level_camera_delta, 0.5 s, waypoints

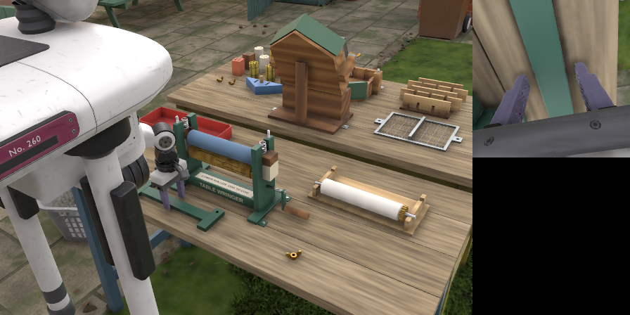R -243 833 1098, 1 100 0, -59 1 -81, 56. Base. Camera 1636, -3 53 85, 100 6 0

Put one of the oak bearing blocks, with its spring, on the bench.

R476415506510568507508 B500500500
